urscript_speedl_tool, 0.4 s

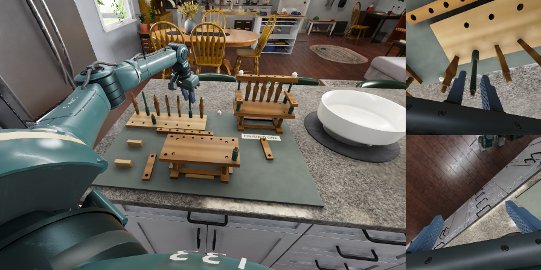R 450 94 -30, 0 100 0, -81 0 59, 110. L -57 377 678, 15 97 21, -81 0 59, 27. Base. Head 36 41. Camera 501, 0 65 76, 100 0 0

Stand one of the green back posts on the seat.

speedl(in_tool([0.000, 0.000, 0.000, 0.00, 0.00, 0.00]), a=5) # right
rq_move(0) # right
speedl(in_tool([0.002, -0.001, 0.000, 0.00, 0.00, 0.00]), a=5) # left
rq_move(255) # left
set_base([0.000, 0.000, 0.000])
set_head([0.00, 0.00])
